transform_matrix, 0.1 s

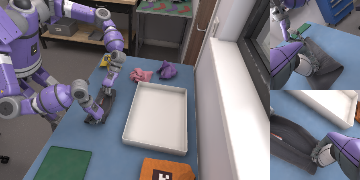R 467 -229 28, -41 4 -91, 91 -1 -41, 0, tips 15 48 121, 22 56 126, 4 54 124, -12 49 122. L 478 -27 29, -4 -3 -100, 17 98 -4, 0, tips 18 -49 120, 23 -59 127, 3 -51 123, -12 -55 119. Base. Camera 790 -712 762, -15 71 -69, 97 24 3
right matrix: 0.024 0.914 -0.406 0.467 0.999 -0.011 0.037 -0.229 0.029 -0.406 -0.913 0.028; gripper: 0.000; thumb: 0.015 0.048 0.121; index: 0.022 0.056 0.126; middle: 0.004 0.054 0.124; ring: -0.012 0.049 0.122
left matrix: -0.984 0.172 -0.040 0.478 0.173 0.984 -0.029 -0.027 0.034 -0.035 -0.999 0.029; gripper: 0.000; thumb: 0.018 -0.049 0.120; index: 0.023 -0.059 0.127; middle: 0.003 -0.051 0.123; ring: -0.012 -0.055 0.119
base: 0.000 0.000 0.000

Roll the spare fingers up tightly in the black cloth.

right matrix: 0.024 0.913 -0.406 0.468 0.999 -0.010 0.036 -0.229 0.029 -0.407 -0.913 0.028; thumb: 0.016 0.045 0.121; index: 0.021 0.054 0.124; middle: 0.004 0.058 0.124; ring: -0.012 0.057 0.122
left matrix: -0.984 0.173 -0.040 0.478 0.174 0.984 -0.027 -0.026 0.035 -0.033 -0.999 0.028; thumb: 0.016 -0.042 0.121; index: 0.021 -0.057 0.124; middle: 0.003 -0.060 0.124; ring: -0.013 -0.065 0.121
